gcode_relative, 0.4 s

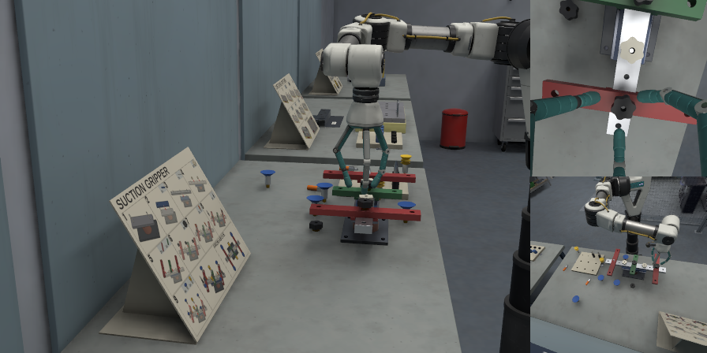R 543 11 174, -1 -1 -100, -68 73 0, 53, tips 0 -32 199, 29 16 199, -28 17 199. Base. Camera 1135 1337 603, -25 -93 -27, -97 26 0

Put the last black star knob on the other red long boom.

G91 G1 X11.4 Y-43.3 Z-5.9 A0.3 B0.4 C34.4 S53.7
M100 (middle) -1.4 0.2 0.1
